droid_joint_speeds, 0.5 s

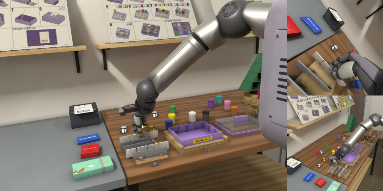R joints 106 -14 39 71 -99 -42 99, 564 127 34, 0 0 -100, 100 -2 0, 0, tips 13 34 105, 20 46 105, 5 46 105, -9 34 53. Torso joints 764. Base. Camera -138 321 367, 92 -29 -26, -32 -95 -7

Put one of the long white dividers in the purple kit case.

[0.16, 0.06, 0.06, 0.13, 0.08, -0.03, -0.05, 1.00, 0.002, 0.000, 0.001, 0.000, 0.000, 0.000, 0.000, 0.000, 0.000, 0.000, 0.002, -0.004, 0.000, 0.000, 0.000, 0.000]
